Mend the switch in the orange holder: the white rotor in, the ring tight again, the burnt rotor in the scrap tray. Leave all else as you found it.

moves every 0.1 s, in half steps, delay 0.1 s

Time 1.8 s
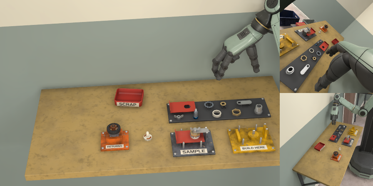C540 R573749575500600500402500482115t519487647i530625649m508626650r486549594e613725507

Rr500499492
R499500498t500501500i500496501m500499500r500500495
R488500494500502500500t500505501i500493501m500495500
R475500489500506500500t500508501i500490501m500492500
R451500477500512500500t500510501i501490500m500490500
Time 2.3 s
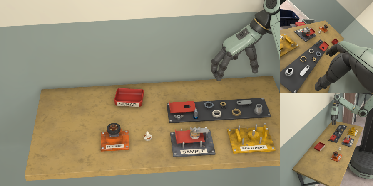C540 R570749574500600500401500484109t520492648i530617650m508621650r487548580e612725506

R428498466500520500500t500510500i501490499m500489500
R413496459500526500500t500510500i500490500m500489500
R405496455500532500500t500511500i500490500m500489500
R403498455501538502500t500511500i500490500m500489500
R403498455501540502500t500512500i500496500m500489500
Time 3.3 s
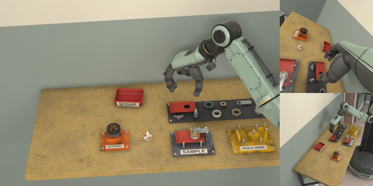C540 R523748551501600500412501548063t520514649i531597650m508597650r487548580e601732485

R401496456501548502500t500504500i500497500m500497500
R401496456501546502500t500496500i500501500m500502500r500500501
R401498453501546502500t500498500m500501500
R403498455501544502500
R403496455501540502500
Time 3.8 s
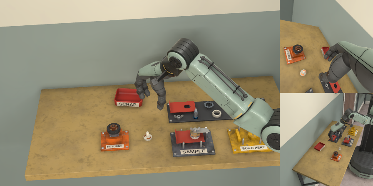C540 R496747538501600500442500581059t520517649i531595650m508595650r487549580e586729480

R403496455500536500500
R403496455500534500500
R413504459501528502500
R427512464500522503500
R457522479498514501500
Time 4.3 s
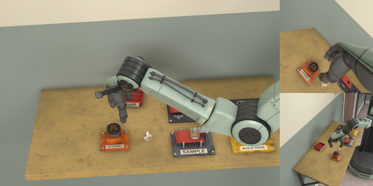C540 R470747526501600500470500596060t520517649i531595650m508595650r487549580e564718477

R485526493
R501518502
hold
hold
R500500500
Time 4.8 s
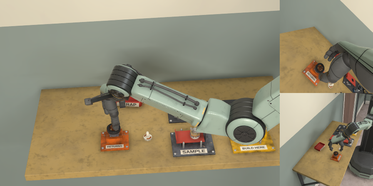C540 R467751524500600500474500597060t520517649i531595650m508595650r487549580e559715476

R500502500500502500500t500502500i500498500m500499500
R500506500500514500500t500501500i500499500m500500501
R498510501500530500500t500508500i500496500m500496500r500500499
R498514501500544500500t500501500i500499500m500499500r500499500
R498514501502550499500t500502500i500499500m500498500
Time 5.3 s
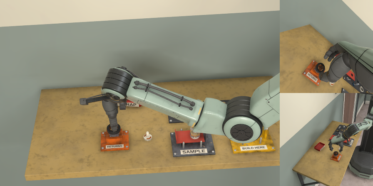C540 R467753524500600499490501600054t520521649i531593650m508594650r487549579e557714476

R500512500502552499500i500499500m500498500r500500501
R500510500500552500500m500498500
R498512501500550500500
R498512501500550500500
R498516501500542500500
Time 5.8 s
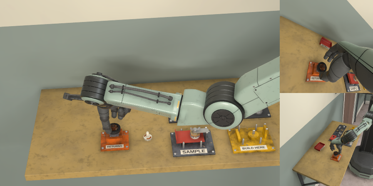C540 R466757525500600500538500592052t520521649i531592650m508592650r487549580e544702477

R500520500500534500500
R502522499500522500500
R500520500
R500514500
hold
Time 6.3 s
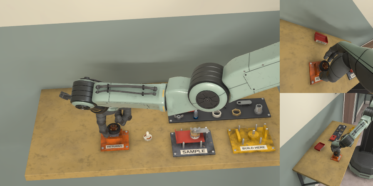C540 R466762525500600500558500582052t520521649i531592650m508592650r487549580e535688479

hold
R500500500i500499500m500499500
Rt500504500i500495500m500496500
Rt500505500i500495500m500495500
R500500500500498500500i500495500m500495500
R500500500500496500500t500504500i500494500m500495500
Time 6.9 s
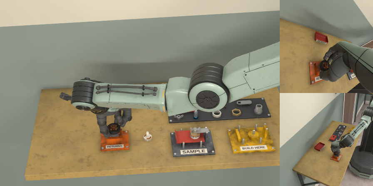C540 R466763525500600500557500582044t520524649i531587650m508587650r487549580e535688479

R500500500500490500500t500504500i500494500m500495500
R500500500500478500500t500504500i500494500m500498500
R500500500500466500500t500505499i500497499m500498499r500500499
R499500498500456500500t500515497i499493498m500493497r500500497
R500500497500448500500t500525493i498488496m500489495r500500496
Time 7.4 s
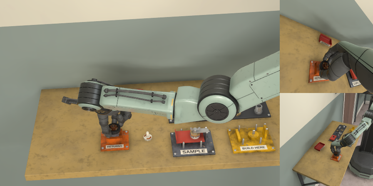C540 R466763525500600500539500592038t522526649i531583650m508584650r487549580e541697477

R502500499500446500500t499527492i498486496m500487495
R500500500500440500500t497527492i498484496m500486496r500500496
R500498500501430502500
R500498500500424503500t494526492m500488496r500500497
R500500500500424500500r500501497
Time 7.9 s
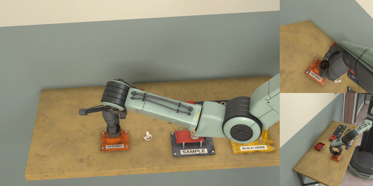C540 R466763525500600500482500598035t524528648i530583650m507582650r487549574e557714475

R500500500500426500500
R501500502500430503500i499486496r500501497
R501498502500434503500
R501498502500436500500r500501497
R501500502500436500500
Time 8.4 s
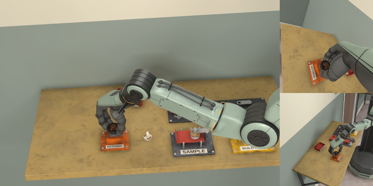C540 R466763524500600501425500566035t519528648i532581650m508583650r487550570e571722478

R501500502498436501500
R501500502497438500500t501527493r500501499
R500500503497436500500
R500500503498434501500
R500500503498434501500
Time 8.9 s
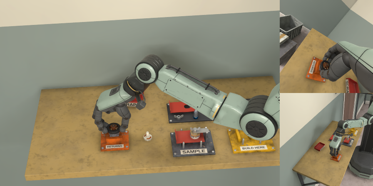C540 R466763524500600501400500505036t519527648i532581650m508583650r487551568e571720487

R500500503499432498500
R500498503499430498500
R500498503497432500500
R500498500497436500500
R500498500499438498500
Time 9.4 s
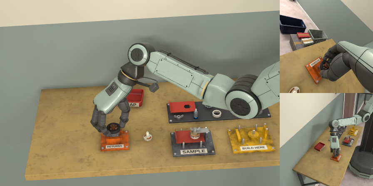C540 R466763525500600501417500444036t519527648i532581649m508583650r487552568e561709499

R498498501499446498500
R498498501497462500500
R500498500497476500500
R500498500499482498500
R500500500499482498500
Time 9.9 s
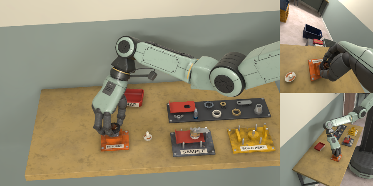C540 R467763525500600500440500420036t520527648i532581649m508583650r487552568e552697505

R497500500500480500500
R497498500500480500500
R500498500500482497500
R497500500500482497500
R497500500499480498500
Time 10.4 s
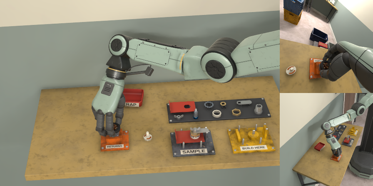C540 R466763525500600500456500410035t520527648i532581649m508582649r487552568e545685509

R500498500500486500500
hold
hold
hold
R500500500500500500500
hold
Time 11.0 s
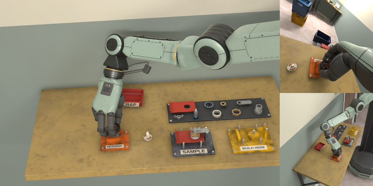C540 R466763525499600501462500408035t520527648i532581649m508583649r487552568e542679511

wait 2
Rt500523495i498489498m500490497
R499498498499502498500t500509498i499496499m500496499
Rt500499500i500501500m500501500
R499500498499506498500
R500500500499514498500
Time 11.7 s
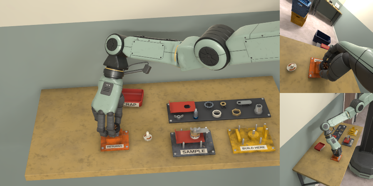C540 R466763525500600500460500408039t521525649i532583650m508584650r487552568e543681510

R502500499499520498500t499500500i500501500m500501500
R502500499500524500500t500498500i500502500m500502500
R502502499500526500500t500494500i499507500m500506500r500499503
R502502499500526500500t499495500i499508500r500499506
R500500500500524500500t499498500i499506500r500499506
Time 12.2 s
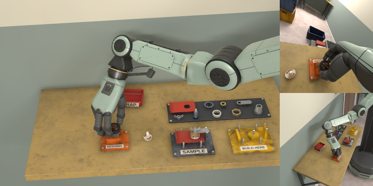C540 R466763525500600500443500418047t520522649i532588650m508588650r487551569e550694506

R500500500500526500500i499502500r500499507
R500500500500538500500r500499506
R502502499500550500500i500499500r500498505
R502500499500556500500r500499503
R502500499500562500500
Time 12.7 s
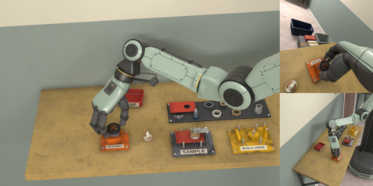C540 R466763525500600500414500449051t520521649i531591650m508591650r487548579e562710498

R499502498500568500500
R499502498500568500500
R500500500500566500500
R500500500500564500500
R500502500503564500500
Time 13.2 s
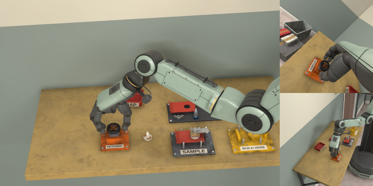C540 R466762525500600499400500510051t520521649i531591650m508591650r487548580e571720487

R500502500502562499500
R499500498500562500500
R499500498502564499500
R500502500502564499500
R500502500502564499500
